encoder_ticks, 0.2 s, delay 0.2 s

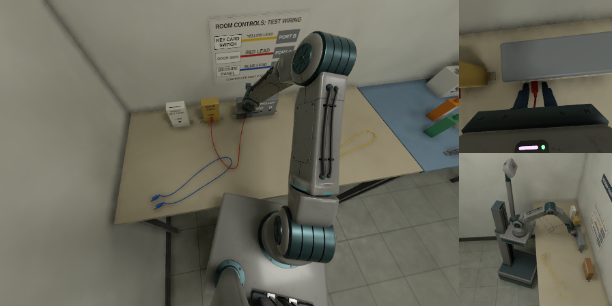R joints -5 48 19 103 -68 13 60, 631 205 876, 40 15 -91, 34 -94 0, 26. Torso joints 572. Base. Head 11 60. Camera -11 163 1566, 49 10 -87, 19 -98 0
1990,2592,2269,3221,1276,2197,2727,26,572,0,0,2048,2173,2731

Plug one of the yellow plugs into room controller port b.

2111,2519,2373,3311,1316,2210,2590,17,572,0,0,2048,2173,2730
